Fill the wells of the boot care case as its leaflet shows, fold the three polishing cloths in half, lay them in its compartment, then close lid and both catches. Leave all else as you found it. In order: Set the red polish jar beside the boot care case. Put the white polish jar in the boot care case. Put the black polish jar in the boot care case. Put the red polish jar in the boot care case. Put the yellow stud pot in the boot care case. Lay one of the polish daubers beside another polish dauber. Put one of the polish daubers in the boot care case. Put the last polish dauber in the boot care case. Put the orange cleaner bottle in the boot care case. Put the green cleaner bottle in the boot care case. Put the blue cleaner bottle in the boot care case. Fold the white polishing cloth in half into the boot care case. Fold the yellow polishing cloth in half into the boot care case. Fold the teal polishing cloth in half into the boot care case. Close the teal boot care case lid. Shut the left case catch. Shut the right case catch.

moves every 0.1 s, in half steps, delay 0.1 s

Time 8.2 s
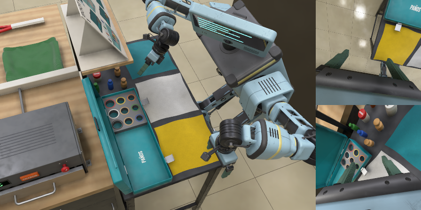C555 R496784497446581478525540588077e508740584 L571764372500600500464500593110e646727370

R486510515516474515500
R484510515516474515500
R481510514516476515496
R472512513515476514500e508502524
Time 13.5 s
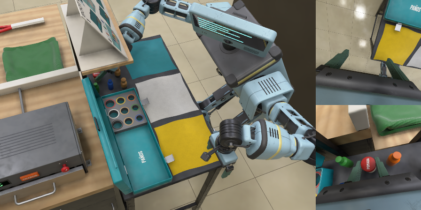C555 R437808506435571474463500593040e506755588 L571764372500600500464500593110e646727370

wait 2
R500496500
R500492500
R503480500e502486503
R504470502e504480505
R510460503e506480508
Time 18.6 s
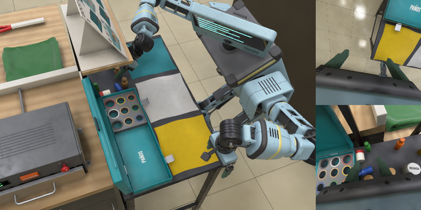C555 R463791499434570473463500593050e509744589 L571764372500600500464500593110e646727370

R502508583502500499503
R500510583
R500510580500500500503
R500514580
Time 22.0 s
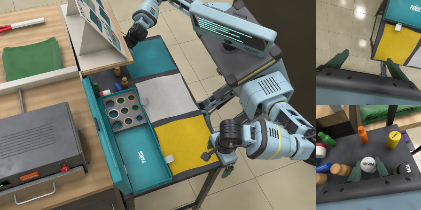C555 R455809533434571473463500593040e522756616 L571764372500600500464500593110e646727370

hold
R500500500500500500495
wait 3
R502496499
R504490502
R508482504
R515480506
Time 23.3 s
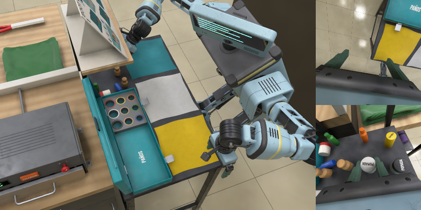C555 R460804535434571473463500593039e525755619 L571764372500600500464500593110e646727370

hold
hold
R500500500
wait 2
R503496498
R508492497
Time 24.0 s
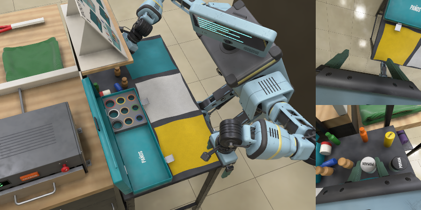C555 R461803535434571473463500593039e526755620 L571764372500600500464500593110e646727370

R519482496
R531472492
R542462486
R547460482e501474494
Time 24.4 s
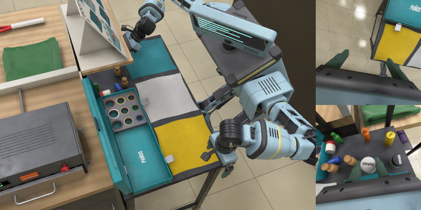C555 R467797533434571473463500593039e527754621 L571764372500600500464500593110e646727370

R544464469e488474481
R538474454e474476465
R532486436
R526494425
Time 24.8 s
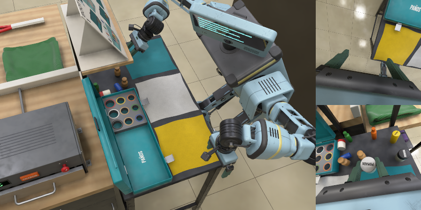C555 R475791526434571474463500593039e524750617 L571764372500600500464500593110e646727370

R524498422
R524496422
R524496422e462472416
R524496419
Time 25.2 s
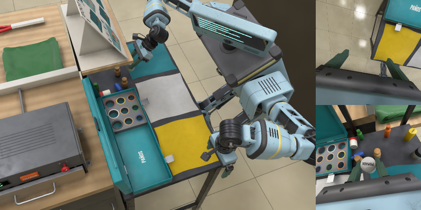C555 R480791509434571474463500593039e514745602 L571764372500600500464500593110e646726370

R523496420
R518496421
R508500421
R497500422
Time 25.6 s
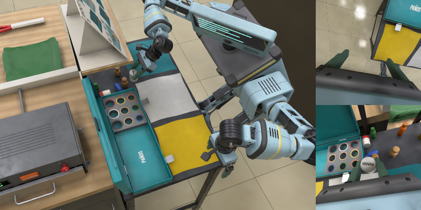C555 R484790492434571474463500593039e508740583 L571764372500600500464500593110e646727370

R484500422
R477500422e494496425
R472502423
R471502422
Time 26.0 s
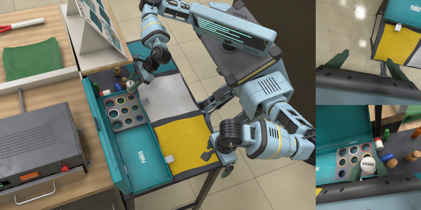C555 R481790475434571474463500593039e505740566 L571764372500600500464500593110e646727370

R471504424
R469504428
R466508438
R462512449
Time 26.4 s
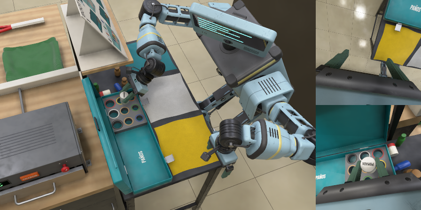C555 R474791459435571474463500593039e505742551 L571764372500600500464500593110e646727370

R458516461
R458520471
R466524481
R475524486
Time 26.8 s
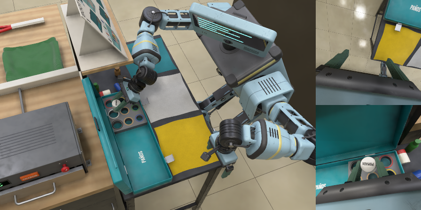C555 R466795451435571474463500593039e506746542 L571764372500600500464500593110e646727370

R485522494
R493520498e503502490
R497512500e499500496
R499504498
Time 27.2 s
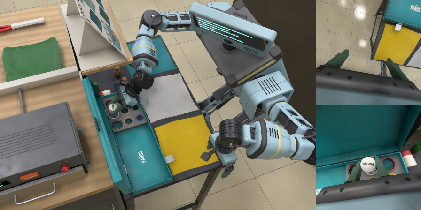C555 R463800450434571474463500593039e506749540 L571764372500600500464500593110e646727370

hold
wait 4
R498502501
R497506502
R497510502
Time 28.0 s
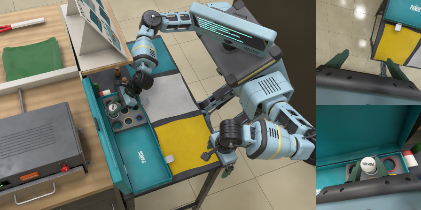C555 R462800450434571474463500593039e506749539 L571764372500600500464500593110e646727370

R498512501
R500516500
R500518500
R500518500
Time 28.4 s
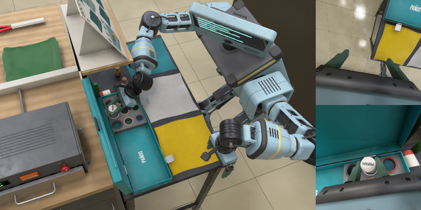C555 R462803450434571474463500593039e506751540 L571764372500600500464500593110e646727370

R500516500
R500514500
R500512500
R500508500
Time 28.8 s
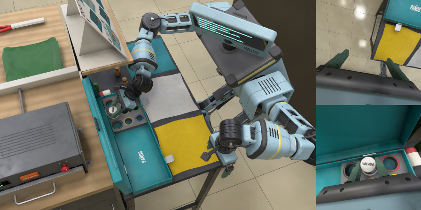C555 R462806450434571474463500593039e506753539 L571764372500600500464500593110e646727370

R500504500
hold
hold
R500500500500500500511
hold
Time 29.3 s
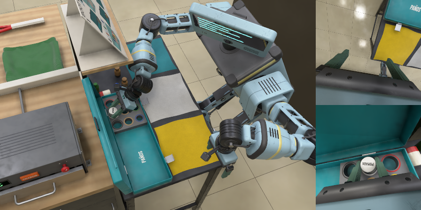C555 R462808450434571474463500593039e505754539 L571764372500600500464500593110e646727370

hold
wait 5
R501500502
R502498503
R508490504
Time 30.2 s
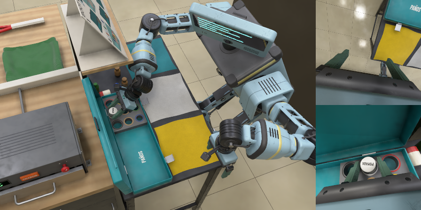C555 R462808450434571474463500593050e505753539 L571764372500600500464500593110e646727370

R516478505
R524468509500500500503
R530460513
R532458516
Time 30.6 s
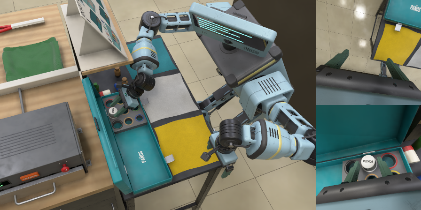C555 R465803451434570474463500593053e505751541 L571764372500600500464500593110e646727370

R531460522
R526468535e500470533
R521478554e497474550
R517486572502500499503e496480568
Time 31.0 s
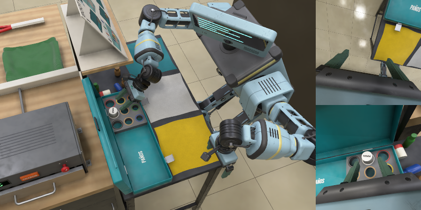C555 R472795456434570473463500593053e505745547 L571764371500600500464500593110e646727370

R514492585
R513496590
R513494590
R511496592500502500503
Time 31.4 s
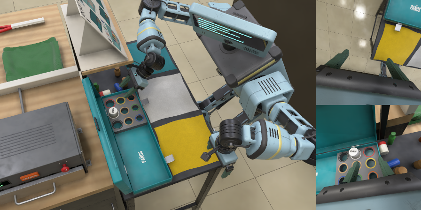C555 R475793473434571474463500593056e505742563 L571764372500600500464500593110e646727370

R511496592
R510496590
R508496591e527498592
R503500590
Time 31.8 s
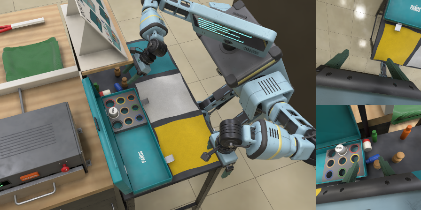C555 R478792493434571474463500593059e507743583 L571764372500600500464500593110e646727370

R494502589
R487504590
R482504589
R477504590
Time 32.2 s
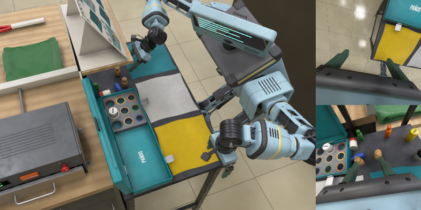C555 R477792512434571474463500593059e515745603 L571764372500600500464500593110e646727370

R478504591
R479504588
R479504588
R478506587
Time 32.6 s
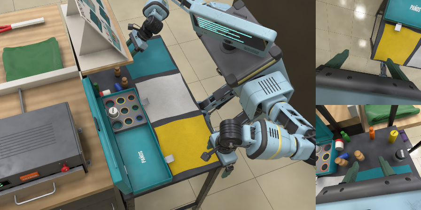C555 R473793532434571474463500593059e527752621 L571764372500600500464500593110e646727370

R478506587
R476510578
R476516565
R476520551
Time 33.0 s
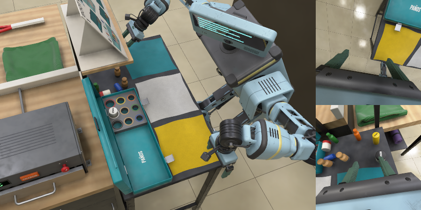C555 R468794550434571474463500593059e540758632 L571764372500600500464500593110e646727370

R476520538
R484516525
R490510513
R496504505
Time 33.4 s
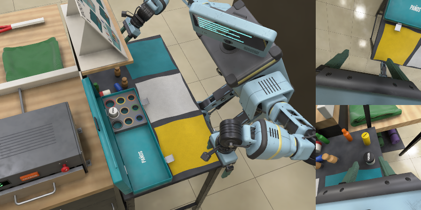C555 R463798559434571474463500593059e545761635 L571764372500600500464500593110e646727370

hold
R500500500
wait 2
R499502498
R496506498
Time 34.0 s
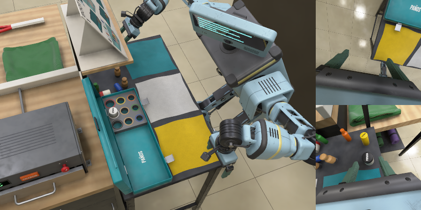C555 R463799559434571474463500593059e545761635 L571764372500600500464500593110e646727370

R489514496
R483522490
R479530488
R476532488500500500497
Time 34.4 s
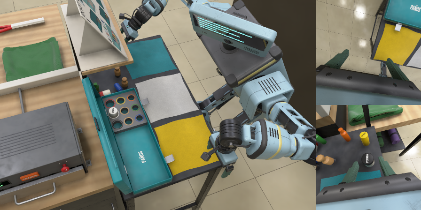C555 R460803558434571474463500593059e543761634 L571764372500600500464500593110e646727370

R476530488e475490484 Le500500500
R479524488
R487514492
R494510499
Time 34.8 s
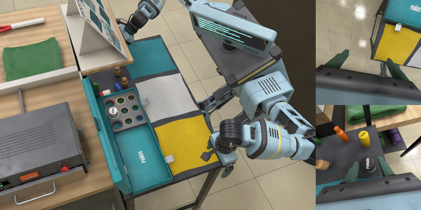C555 R455809555434571474463500593056e538759630 L571764372500600500464500593110e646727370

R497502500
hold
hold
hold
R501500502500500500495
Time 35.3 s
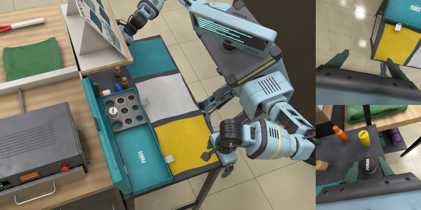C555 R455809555434571474463500593056e537759630 L571764372500600500464500593110e646727370

hold
R500500500500500500495
hold
R500500500500500500495
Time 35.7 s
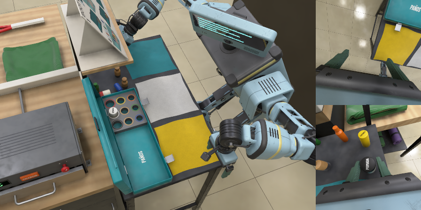C555 R455809555434571474463500593046e537759630 L571764372500600500464500593110e646727370

R500500500
R500500500500500500495
hold
R500500500500500500495
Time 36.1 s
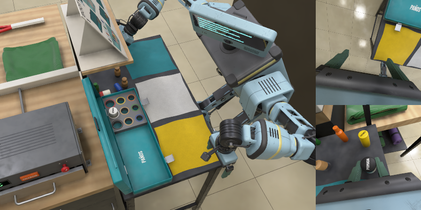C555 R455809555434571474463500593039e537759630 L571764372500600500464500593110e646727370

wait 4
R500496500
R503488500
R506478498
R512470493
R519464486
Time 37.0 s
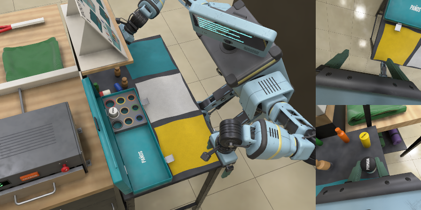C555 R456806555434571474463500593039e538759630 L571764372500600500464500593110e646727370

R528460474
R535460464
R538460457
R538462454
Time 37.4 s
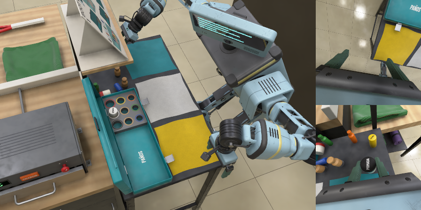C555 R462798549434571474463500593039e537758630 L571764372500600500464500593110e646727370

R536472445
R534480432e460468463
R531488422
R532494416
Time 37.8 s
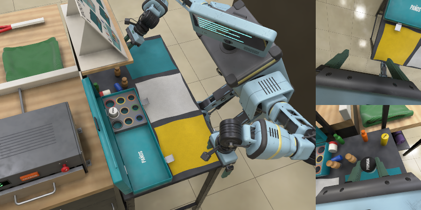C555 R470792536434571474463500593039e531753625 L571764372500600500464500593110e646727370

R531498412
R531496412
R531496412e449468418
R531496412e454468415
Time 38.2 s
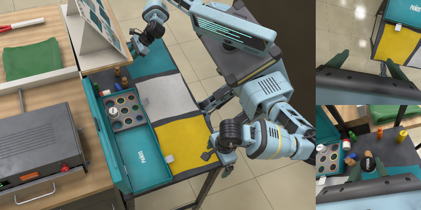C555 R476791517434571474463500593039e519747610 L571764372500600500464500593110e646727370

R531496412e458474407
R531496412e463478410
R530496413e469482406
R527496412e476480405
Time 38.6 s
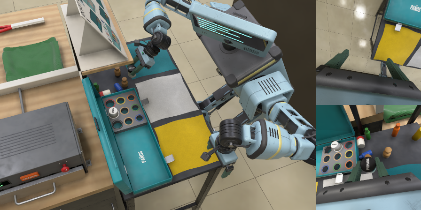C555 R484790496434571474463500593039e509740585 L571764372500600500464500593110e646727370

R517498412
R505500414
R497502412
R491502412
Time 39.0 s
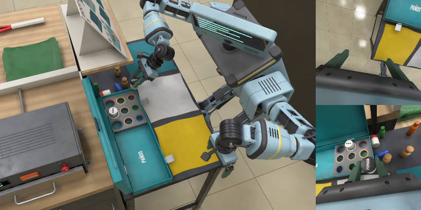C555 R486790480434571475463500593039e506738570 L571764372500600500464500593110e646727370

R488500411498498501500
R487500412
R487500412
R488502414e514502419
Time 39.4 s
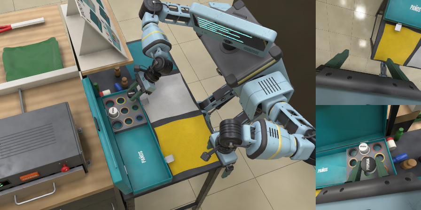C555 R483790461434571474463500593039e506740552 L571764372500600500464500593110e646727370

R486504418
R479504426
R471510442
R462514456
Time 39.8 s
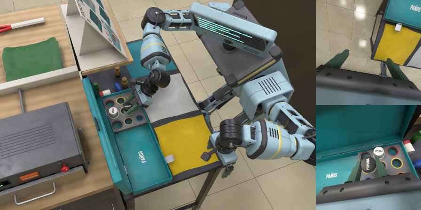C555 R479791444434571474463500593039e509742535 L571764371500600500464500593110e646727370

R457518470
R458520474
R467522480500500500500
R478524487
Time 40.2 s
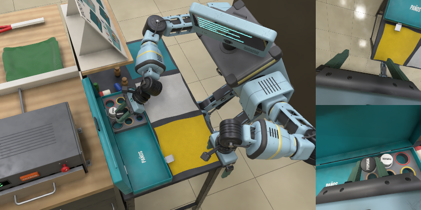C555 R471796437434571474463500593039e511747528 L571764372500600500464500593110e646727370

R485522494
R492518499
R497512500
hold
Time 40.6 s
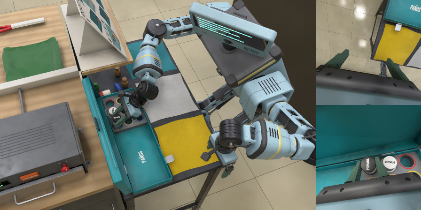C555 R468800436434571474463500593039e511750526 L571764372500600500464500593110e646727370

hold
R500500500
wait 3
R500502500
R499506498
R499510498
R500514500
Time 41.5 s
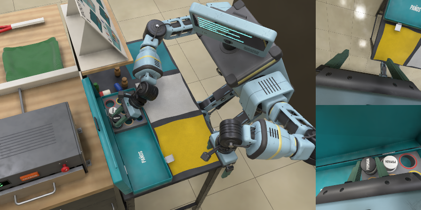C555 R468801435434571474463500593039e511751525 L571764372500600500464500593110e646727370

R500516500
R500518500
R500518500
R500518500
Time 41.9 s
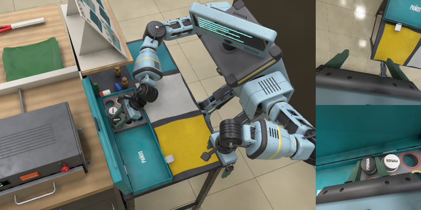C555 R468804435434571474463500593039e511753525 L571764372500600500464500593110e646727370

R500514500
R500508500
R500504500
hold
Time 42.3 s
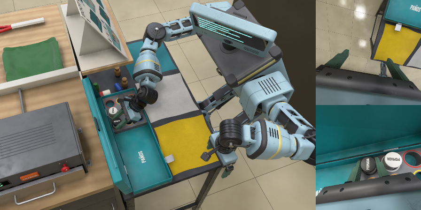C555 R468807435434571474463500593039e511755525 L571764372500600500464500593110e646727370

hold
hold
R500500500500500500510
R500500500500500500508
hold
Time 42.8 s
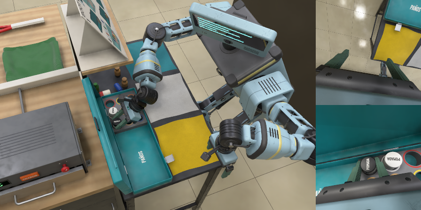C555 R468808435434571474463500593043e511755525 L571764372500600500464500593110e646727370

hold
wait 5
R503498500
R507488502
R511476504e500476507
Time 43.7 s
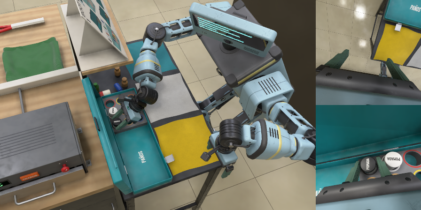C555 R468808435434571474463500593047e511755525 L571764372500600500464500593110e646727370

R515468506
R517462510
R516464518500500500496
R507468530
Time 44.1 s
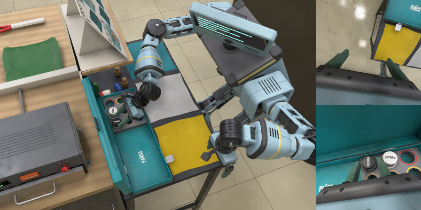C555 R471801437434571474463500593047e511750527 L571764372500600500464500593110e646726370

R495478546500500500495
R482488563
R475494574502500499495
R470496577
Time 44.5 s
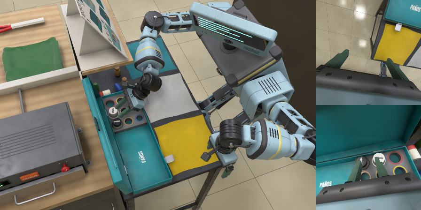C555 R470796446434570474463500593039e507746537 L571764371500600500464500593110e646726370

R468498577500500500495e487492572
R464500572e490496570
R462502566500500500495e493500560
R457504560e495504554
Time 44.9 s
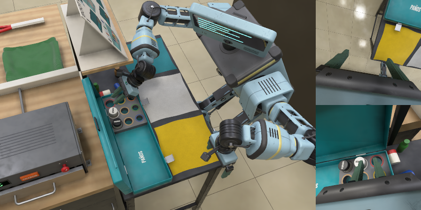C555 R464796462434571474463500593029e504745552 L571764372500600500464500593110e646727370

R455512556500500500495e497506550
R454510552e499508548
R458510544500502500495
R466518528
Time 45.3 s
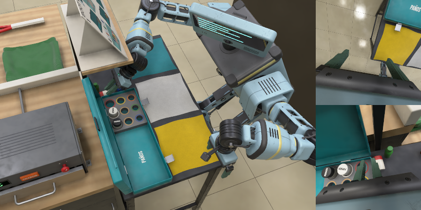C555 R454797474434570473463500593019e504746564 L571764372500600500464500593110e646727370

R474520512500500500496
R481522502
R486516498500500500497
R492510496
